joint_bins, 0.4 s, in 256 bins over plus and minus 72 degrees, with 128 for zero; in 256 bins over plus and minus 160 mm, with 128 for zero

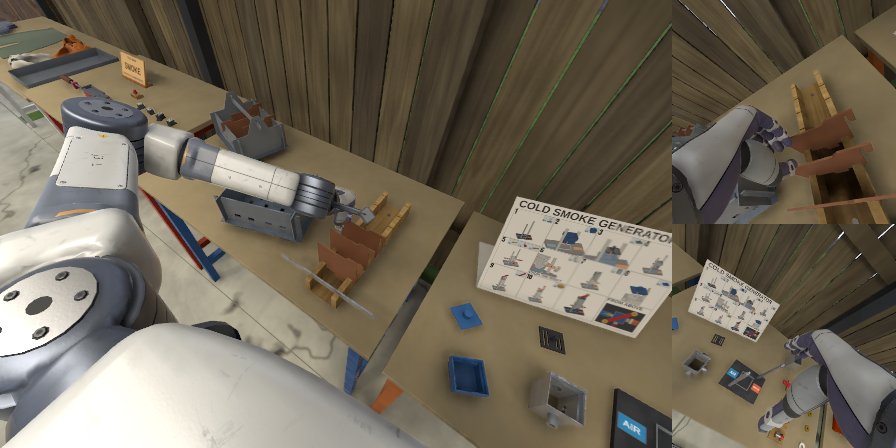R joints -43 80 89 118 93 -98 18, 363 -468 508, 0 0 -100, 100 0 0, 96, tips 15 -12 123, 21 106 124, 4 106 125, -13 107 122, -28 104 102. L joints 83 64 -111 121 29 -60 89, 511 276 174, 5 1 -100, -99 -15 -6, 18, tips 15 -30 124, 21 -63 126, 4 -63 125, -13 -64 121, -27 -66 109. Torso joints 810. Head 33 50. Camera 115 42 717, 54 35 -77, 54 -84 0

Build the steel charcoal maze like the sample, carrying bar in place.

128 128 128 128 128 128 128 255 128 128 128 128 128 128 128 128 128 128 128 128 128 128 128 125 126 123 126 122 144 116 48 128 128 128 128 128 128 128 128 128 128 128 128 128 128 128 127 128 128
